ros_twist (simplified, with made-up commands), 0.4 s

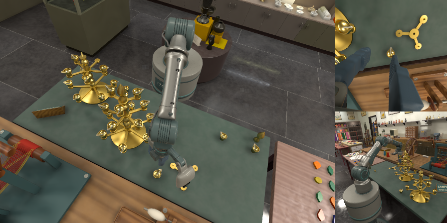R 670 308 148, 0 2 -100, 31 95 2, 50. Base. Camera 921 423 878, -53 -25 -81, -54 84 9

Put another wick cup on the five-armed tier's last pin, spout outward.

twist: {linear: {x: 0.046, y: 0.052, z: -0.182}, angular: {x: 0.00, y: -0.01, z: 0.53}}
gripper: {position: 0.050}
cmd_vel: {linear: {x: 0.000, y: 0.000}, angular: {z: 0.000}}
